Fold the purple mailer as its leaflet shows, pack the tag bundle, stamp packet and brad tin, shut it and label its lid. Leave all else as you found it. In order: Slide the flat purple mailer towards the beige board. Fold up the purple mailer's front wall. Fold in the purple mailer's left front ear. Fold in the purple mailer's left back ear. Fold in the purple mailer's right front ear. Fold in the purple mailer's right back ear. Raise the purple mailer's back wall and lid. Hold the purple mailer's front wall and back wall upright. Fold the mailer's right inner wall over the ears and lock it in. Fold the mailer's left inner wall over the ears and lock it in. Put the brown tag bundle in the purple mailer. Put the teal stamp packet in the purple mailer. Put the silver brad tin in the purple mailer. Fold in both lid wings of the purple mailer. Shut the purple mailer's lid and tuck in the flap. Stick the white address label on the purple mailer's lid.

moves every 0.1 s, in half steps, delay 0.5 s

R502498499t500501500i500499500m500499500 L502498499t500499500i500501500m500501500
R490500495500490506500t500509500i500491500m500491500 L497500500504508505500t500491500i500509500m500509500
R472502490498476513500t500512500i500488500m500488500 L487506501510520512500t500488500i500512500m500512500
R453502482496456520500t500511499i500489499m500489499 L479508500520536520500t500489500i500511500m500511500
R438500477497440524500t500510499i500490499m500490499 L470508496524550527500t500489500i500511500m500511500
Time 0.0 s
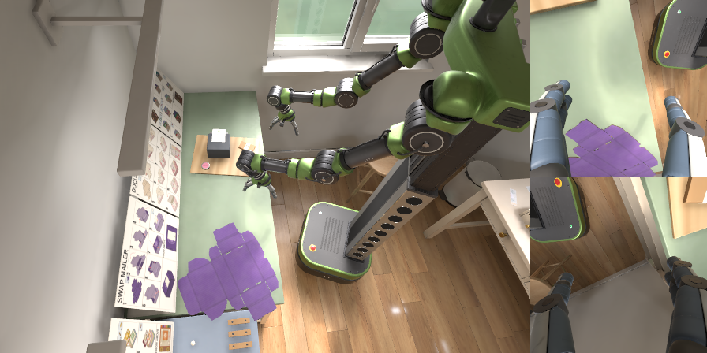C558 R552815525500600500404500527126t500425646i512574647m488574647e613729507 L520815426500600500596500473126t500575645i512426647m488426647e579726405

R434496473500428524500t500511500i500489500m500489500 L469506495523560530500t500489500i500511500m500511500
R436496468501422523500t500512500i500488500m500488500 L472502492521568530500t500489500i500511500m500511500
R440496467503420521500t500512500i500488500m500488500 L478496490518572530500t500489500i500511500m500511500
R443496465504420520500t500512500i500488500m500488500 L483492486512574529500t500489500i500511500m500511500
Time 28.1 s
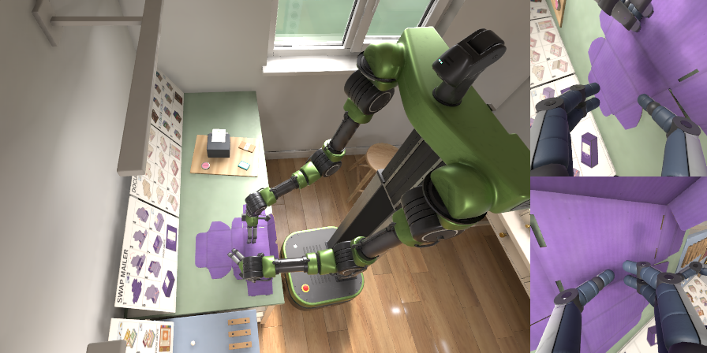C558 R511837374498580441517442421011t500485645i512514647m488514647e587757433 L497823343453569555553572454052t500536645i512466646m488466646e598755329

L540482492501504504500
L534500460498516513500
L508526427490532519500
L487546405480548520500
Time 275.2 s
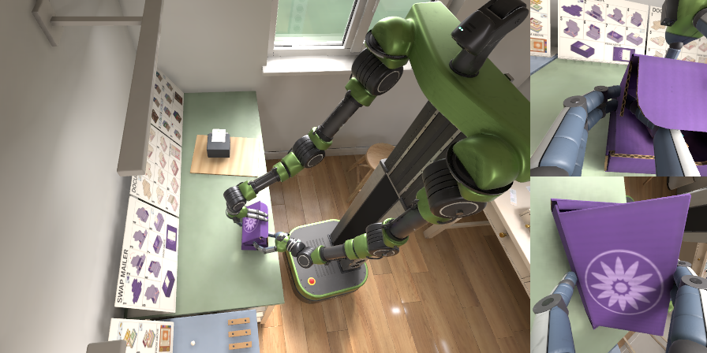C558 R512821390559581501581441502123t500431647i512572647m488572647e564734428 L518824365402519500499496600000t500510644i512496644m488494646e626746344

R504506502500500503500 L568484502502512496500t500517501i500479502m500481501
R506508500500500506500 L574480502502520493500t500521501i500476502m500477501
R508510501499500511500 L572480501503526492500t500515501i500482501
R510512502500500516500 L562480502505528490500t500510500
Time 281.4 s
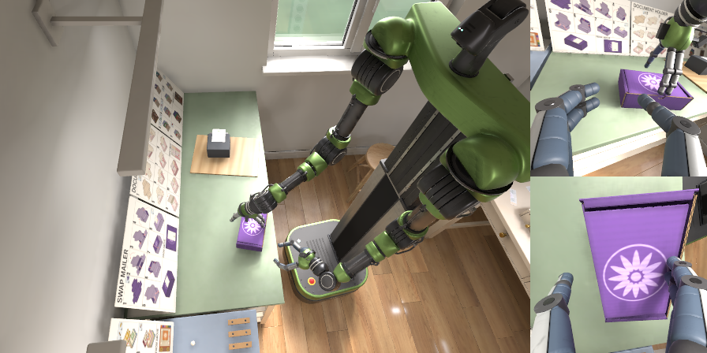C558 R507825391500600500599500489126t500425646i512573647m488572648e591745440 L542815351407528525523492597053t500536646i512466646m488466647e648745352

hold
hold
R501498502
hold
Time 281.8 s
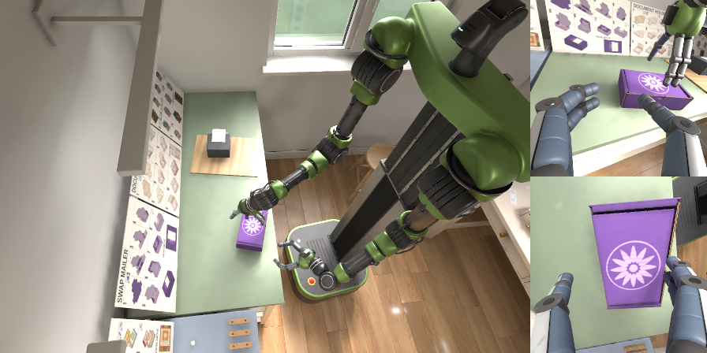C558 R507818391500600500599500489126t500425646i512573647m488573647e592745441 L542815351407528525523492597053t500536646i512466646m488466647e648745352

L503498503
hold
L500498503
hold
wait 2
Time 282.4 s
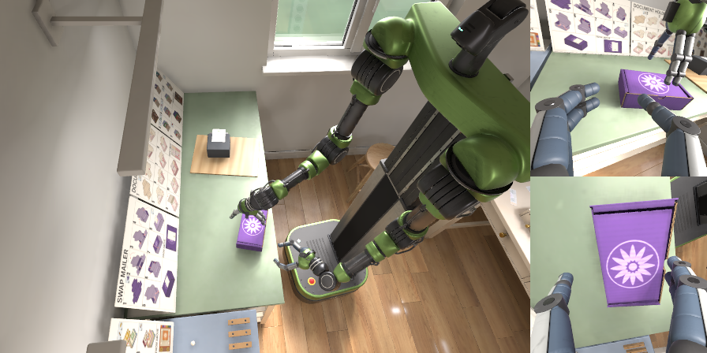C558 R507817391500600500599500489126t500425646i512574647m488574647e592745441 L542815351407528524523492597053t500536646i512466646m488466647e648745352

hold
R500466503500500497500t500508500i500491500m500492500 L497510515494512490500t500492500i500508500m500508500
R494432505500502494500t500512500i500488500m500488500 L491520529489524478500t500498500i500501500m500501500
R468400515494502478500i500490499m500489499 L473518539481538469500t500491498i500506499m500507499
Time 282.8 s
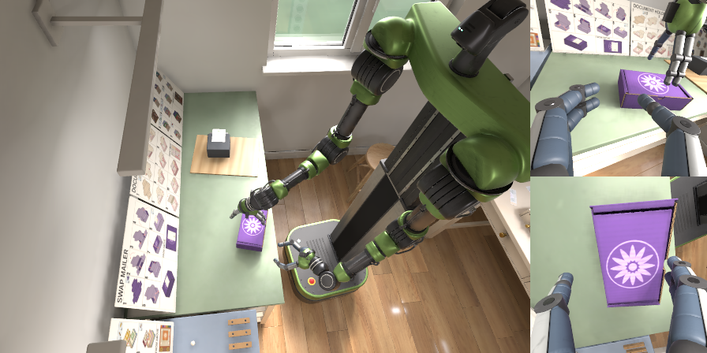C558 R507817391500600500599500489126t500425646i512574647m488574647e592745441 L542815351407528525523492597053t500536646i512466646m488466647e648745352

R440388523490502464500t500510499i500491499m500490499 L455504539476546463500t500495500i500504500m500505500
R420376524484498463500t500510499i500490499m500489499 L423474527464550462500
R416366520481492472500t500511500i500489500m500488500 L397446515456548464500t500497501i500504501m500504501
R421358516480488489500t500512500i500488500m500487500 L381422506450542472500t500497500i500504500m500504500
R427352513479488503500t500512500i500488500m500487500 L379408501446536478500t500498500i500501500m500501500
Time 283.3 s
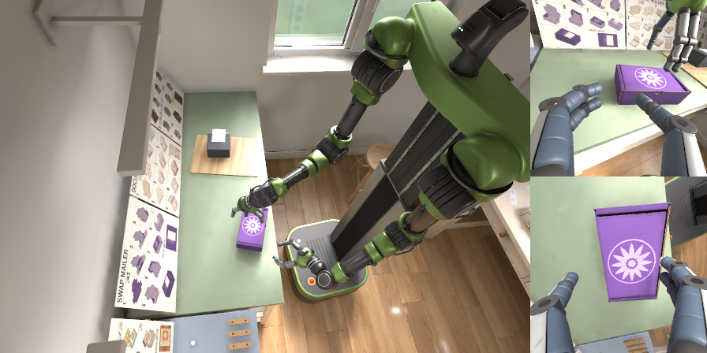C558 R506809392503600499599497488109t500436646i512563647m488562647e591745441 L541817355413538533533494594044t500531645i512469646m488470646e646746350

R433352511480492517500t500511500i500488500m500487500 L381400500444526485500t500490497i500506498m500507498
R434350509481496527500t500512500i500488500m500488500 L382396499441518490500t500499500i500502500m500501500
R436352505479504537500t500512500i500488500m500488500 L382396502437510494500t500496499i500504500m500504499
R436352503477512544500t500512500i500488500m500488500 L385400505431502496500t500504501i500499501m500498501
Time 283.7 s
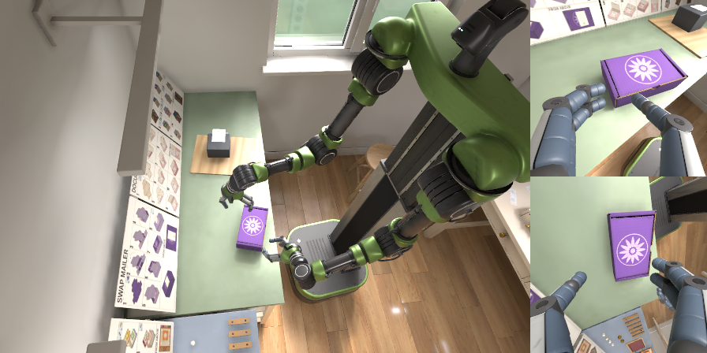C558 R492788395521597490597479492083t500449646i512550647m488548646e576741437 L526812359434562542557505582033t500525646i512475646m488476647e631747343

R435354498475522551500t500512500i500488500m500488500 L393410511426492500500
R435354495472528556500t500512500i500488500m500488500 L411426516426484506500
R438354496467534560500t500513500i500488500m500489500 L435450519425476512500
R442356494464536563500t500502500i500499500m500499500 L460472521427472516500
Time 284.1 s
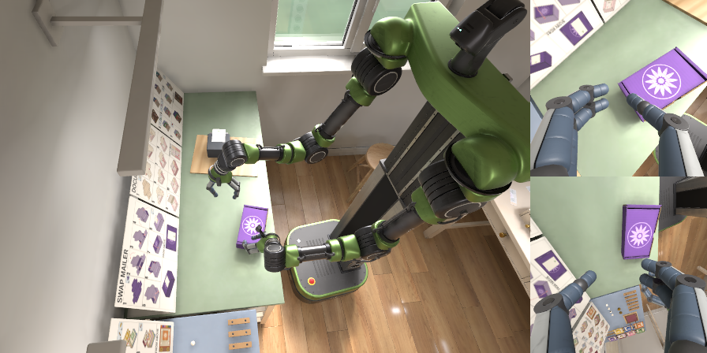C558 R482766396511597480599488498057t500462646i512538647m488535646e570739437 L509798359443577529567523570025t500521645i512478646m488479646e617745341

R449360496465534560500t500507498i500495499m500495499 L487498519429472522500
R459366499465528554500t500502500i500497500m500499500 L509518519431474528500
R469380503470520545500t500507498i500494499m500495499 L530532519434478536500
R478398508476514537500t500502500i500498500m500498500 L541532523439484542500
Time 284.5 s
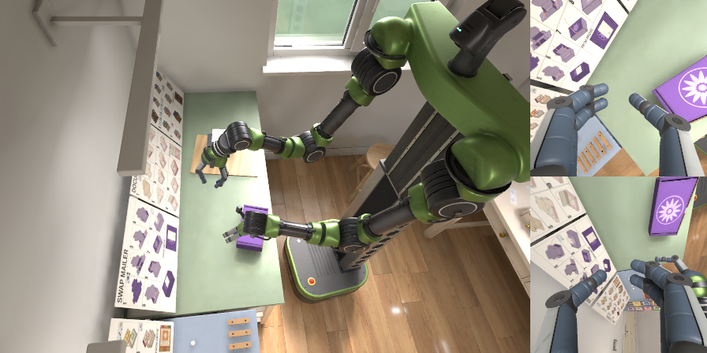C558 R468739396475591466596520482025t500478646i512522647m488519646e568738437 L490783360442580488563554556029t500523645i512477646m488478647e597740348

R488432508486508523500t500503499i500498499 L540514531447490546500
Rt500507497i500494498m500495498 L534492539456496546500
Rt500501500i500499500m500499500 L518468542469498543500
Rt500504499i500496499m500496499 L507456542479500537500
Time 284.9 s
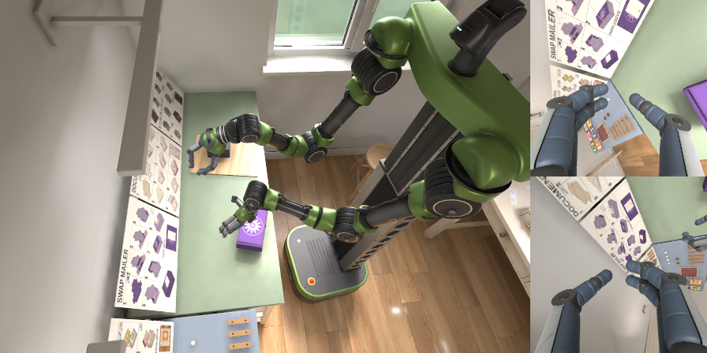C558 R460716396443570457581543460016t500483645i512517646m488516646e569738437 L489784362437559449545581537029t500524645i512477646m488477647e598739356

Rt500495503i500501502m500502502 L501464528488500523500
Rt500500501i500499500m500499500 L500478516
Rt500496502i500502501m500502501
hold
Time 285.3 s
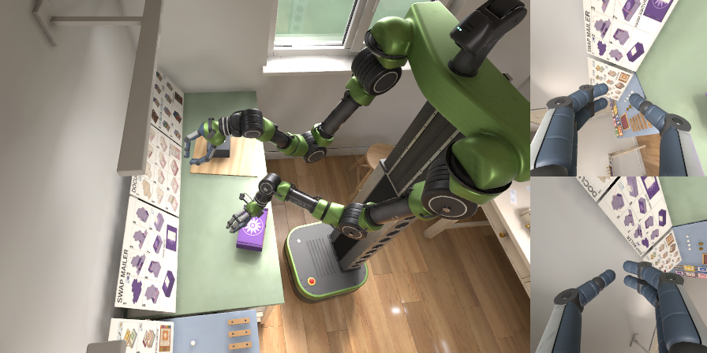C558 R458707397435561455575548455007t500489643i512513645m488513645e568738437 L494783368429525435521597514029t500524645i512477646m488477647e605741360

hold
Rt500499500
hold
hold
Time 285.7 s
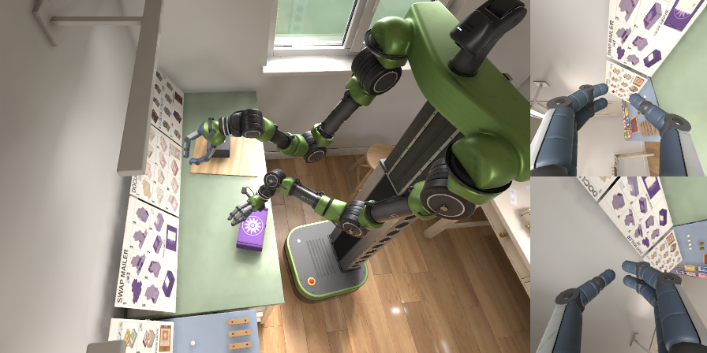C558 R457707397435561455575548455010t500486645i512514646m488513646e569738437 L493779371427514434511599509029t500524645i512477646m488477647e605741361

R504498499 L503500497
hold
hold
L503498497
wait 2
B500498498
B501492494
B502483488
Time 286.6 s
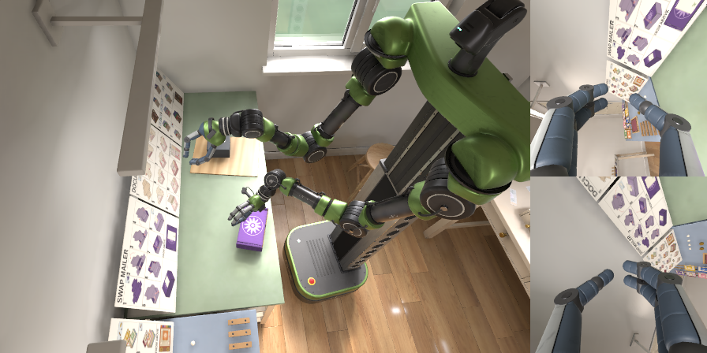C558 R458707397435561455575548455012t500484645i512514646m488514646e569738437 L494779371427514434511599509029t500524645i512477646m488477647e606741361

B502473481
B502464474
B503456468
B504449464
B504444460
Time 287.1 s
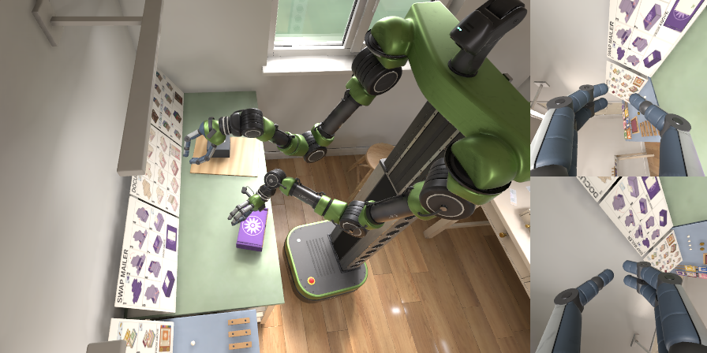C558 R457707399434561456575548454012t500484645i512514646m488514646e568738441 L493779374426514435511599510029t500524645i512477646m488477647e604741365

B504440457
B503438454
B503436453
B503436453
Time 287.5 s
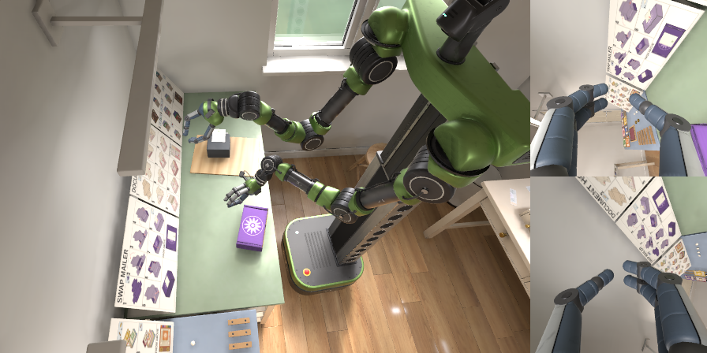C558 R452707430431561461571548448012t500484645i512514646m488514646e567738464 L486779401421514441511599508029t500524645i512477646m488477647e595741385

B504437454
B504440456
B504444459
B503449463
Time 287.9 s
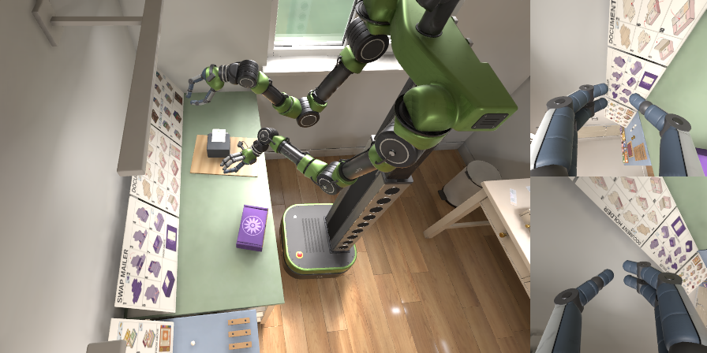C558 R450707478426561470564548440012t500484645i512514646m488514646e568738498 L480779445414514451513599507029t500524645i512477646m488477647e586741415

B503456468
B502464473
B502472479
B502481486
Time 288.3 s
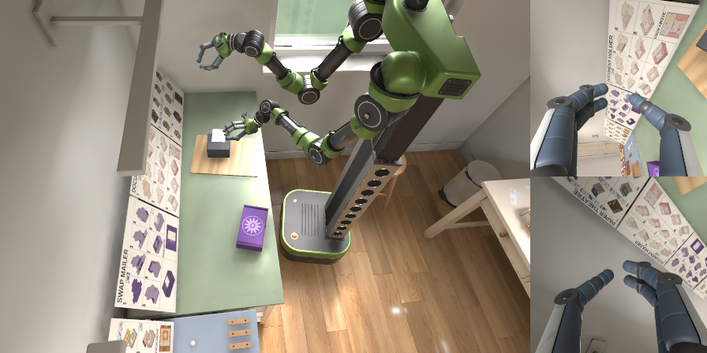C558 R455707528423561480555548432012t500484645i512514646m488514646e574738530 L480779491408514463513599505029t500524645i512477646m488477647e581741446

B501491494
hold
hold
hold
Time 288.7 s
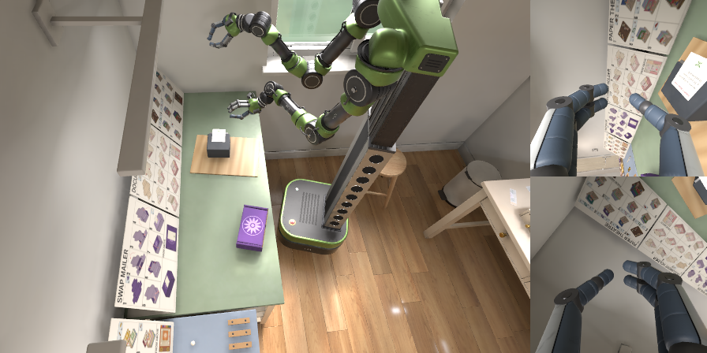C558 R461707561422561487549548427012t500484645i512514646m488514646e579738550 L483779522405514471514599504029t500524645i512477646m488477647e580741466

hold
hold
hold
hold
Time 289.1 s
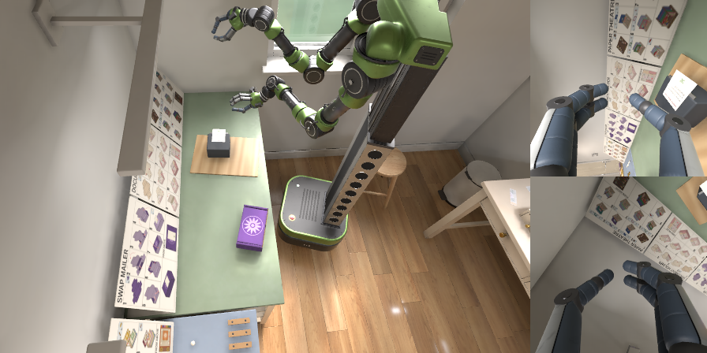C558 R463707566421561488548548426012t500484645i512514646m488514646e580738553 L484779527405514473514599504029t500524645i512477646m488477647e580741468

hold
hold
hold
hold
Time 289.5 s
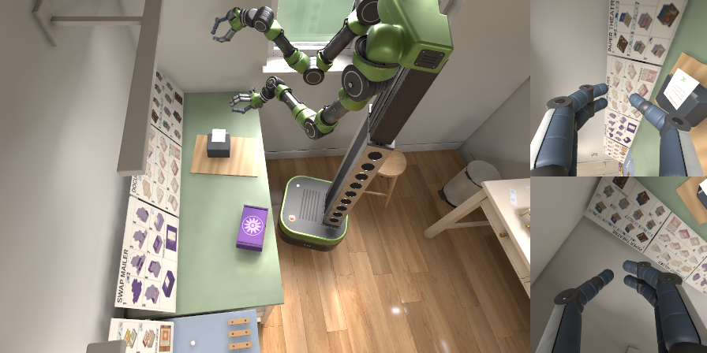C558 R463707566421561489548548426012t500484645i512514646m488514646e580738553 L484779527405514473514599504029t500524645i512477646m488477647e580741469

hold
hold
R502504499 L502504499
R503514497e498516501 L502516499e498516501
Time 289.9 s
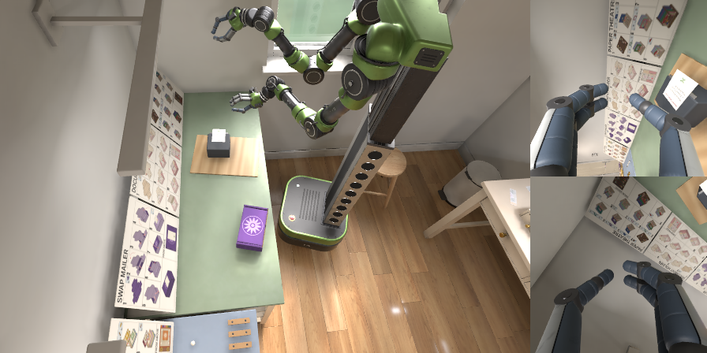C558 R463707566421561489548548426012t500484645i512514646m488514646e580738553 L484779527405514473514599504029t500524645i512477646m488477647e580741469

R503532497e497534500 L502532499e498534501
R503548497e498550501 L503548497e498550501
R502562499e503556500 L502562499e497554503
R502564499e504556499 L502564499e497554503
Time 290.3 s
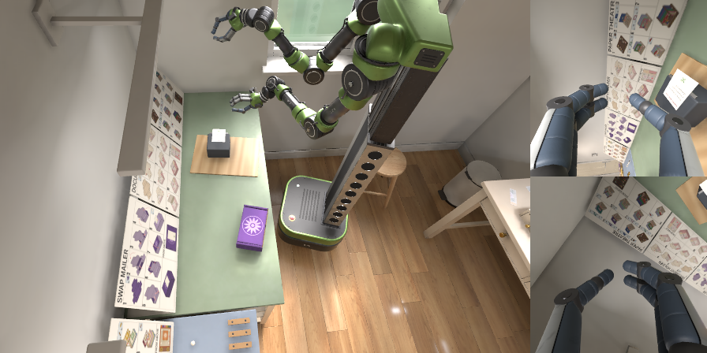C558 R463707566421561489548548426012t500484645i512514646m488514646e580738553 L484779527405514473514599504029t500524645i512477646m488477647e580741469

R502560499e503556500 L502560499e497554503
R503556497e500554500 L502556499e498554501
R503552497e497554500 L503552497e498554501
R503552497e497554500 L503552497e498554501
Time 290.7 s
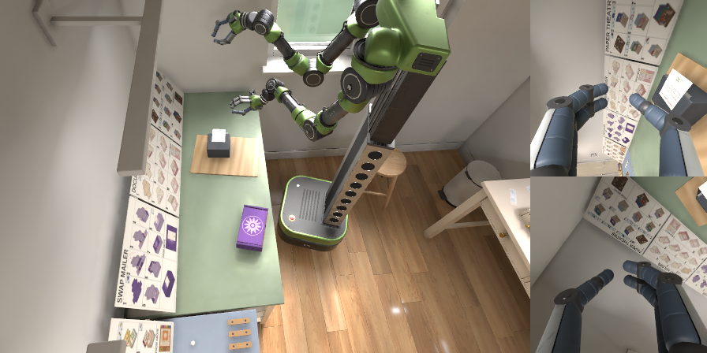C558 R463713566421561489548548426012t500484645i512514646m488514646e581745553 L484785527405514473514599504029t500524645i512477646m488477647e580748469

R503552497e497554500 L502552499e498554501
R502552499e497554500 L502552499e498554501
R502548499e496552501 L502548499e498554501
R502536499e490548501 L502538499e500552500
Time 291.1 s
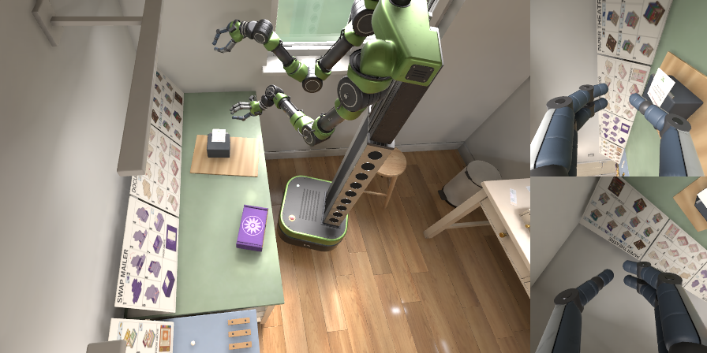C558 R463724566421561489548548426012t500484645i512514646m488514646e581755553 L484795527405514473514599504029t500524645i512477646m488477647e580757469

R503520497
hold
hold
hold
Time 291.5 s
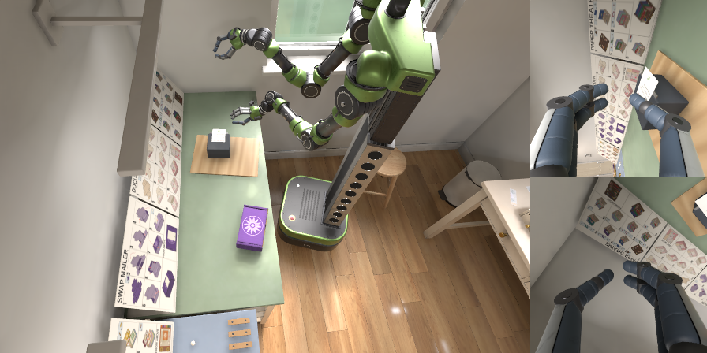C558 R463733566421561489548548426012t500484645i512514646m488514646e581764553 L484804527405514473514599504029t500524645i512477646m488477647e580766469

hold
hold
L493522498498500507500
L483544496496500517500
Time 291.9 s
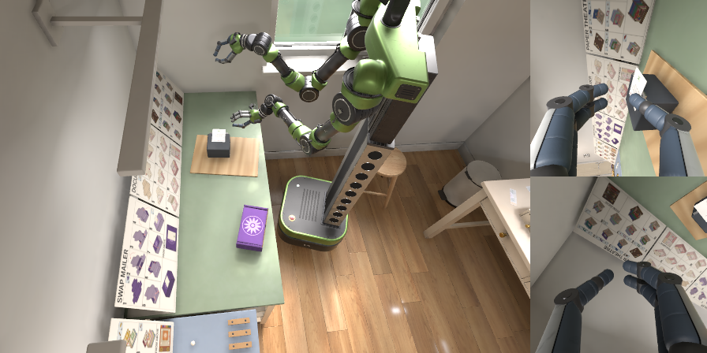C558 R463736566421561489548548426012t500484645i512514646m488514646e580767553 L484808527405514473514599504029t500524645i512477646m488477647e580770469

L476562497494500521500
L476564497496500522500
L476556497497502515500
L475548493
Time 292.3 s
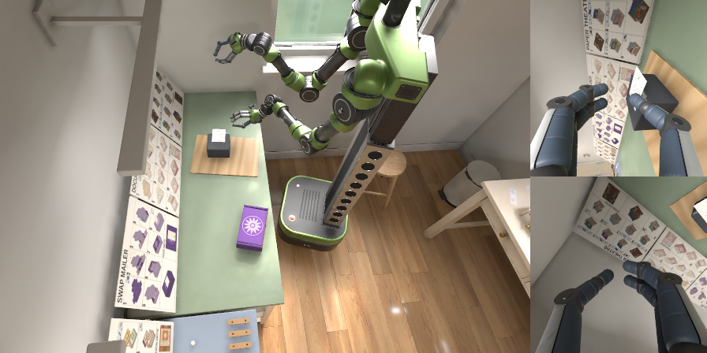C558 R463736566421561489548548426012t500484645i512514646m488514646e580767553 L484808527405514473514599504029t500524645i512477646m488477647e580770469

L465532488
L456518483500500500500
L452506481
L453502480
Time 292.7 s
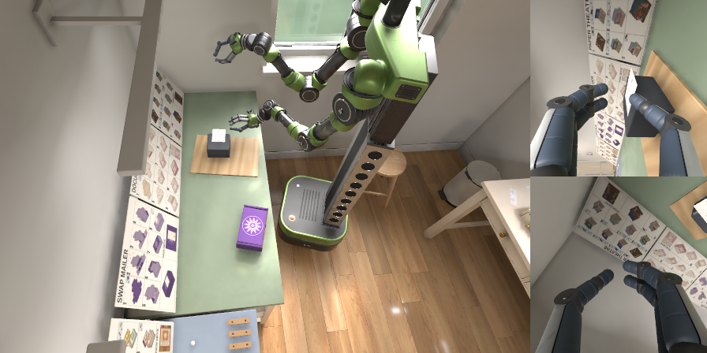C558 R463736566421561489548548426012t500484645i512514646m488514646e580767553 L480817527404502472502600501029t500524645i512477646m488477647e576767475

L463500485
L474498488
hold
hold
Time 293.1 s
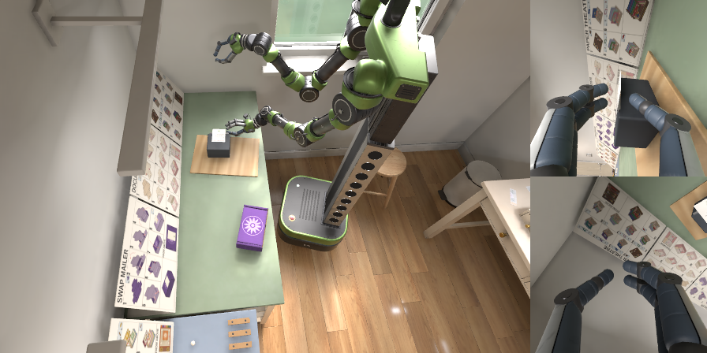C558 R463736566421561489548548426012t500484645i512514646m488514646e580767553 L474823525404499473499600500029t500524645i512477646m488477647e571765478

L500498497
hold
hold
Lt500496500i500505500m500505500
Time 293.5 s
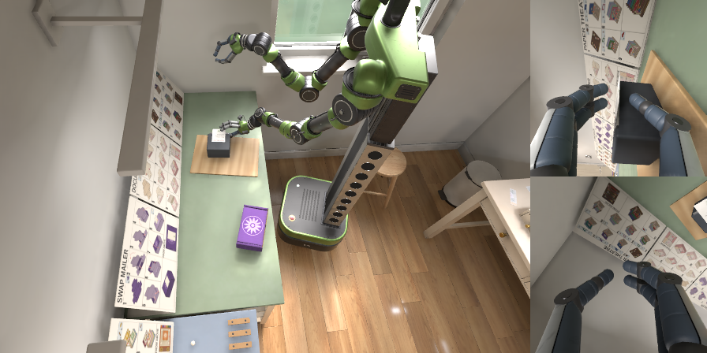C558 R463736566421561489548548426012t500484645i512514646m488514646e580768553 L467823523404500473500600500029t500524645i512477646m488477647e568763479

hold
Lt500496500m500505500
Lt500496500i500505500m500506500
Lt500496500i500505500m500505500
Lt500496500i500505500m500506500
Lt500496500i500505500m500506500
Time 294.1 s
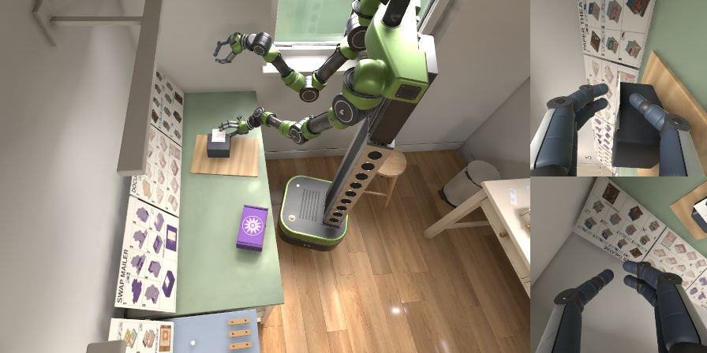C558 R463736566421561489548548426012t500484645i512514646m488514646e580768553 L467823523404500473500600500025t500522645i512479646m488479647e567763479

Lt500496500i500505500m500506500
Lt500496500i500505500m500506499
Lt500496500i500505500m500506499
Lt500496500i500505500m500502500
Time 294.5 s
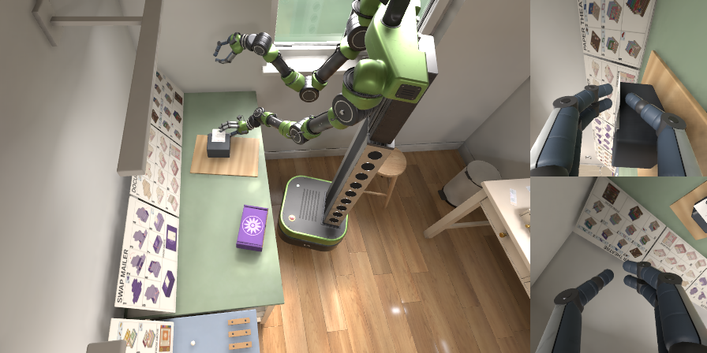C558 R463736566421561489548548426012t500484645i512514646m488514646e580768553 L467823523404500473500600500014t500517645i512485646m488486647e567763479

Lt500496500i500505500m500500499
L503498500t500496501m500500499
L501496504t500499500i500501499m500502499
L501492510t500495497i500506497m500507498
